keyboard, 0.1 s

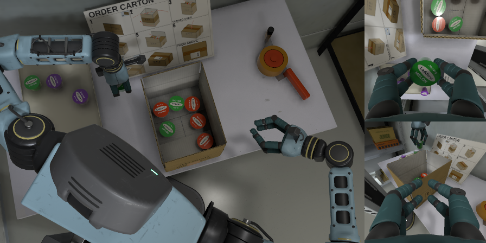R 216 959 230, -81 41 41, 45 0 89, 10, tips 19 -13 132, 19 13 131, -19 13 131, -19 -13 131. L -191 999 392, -1 100 0, 29 0 -96, 30, tips 18 23 130, 19 -23 130, -19 -25 130, -19 25 131. Base. Camera 1250, 0 97 26, 100 0 0

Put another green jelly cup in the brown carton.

L> d21 r9 s15 x15
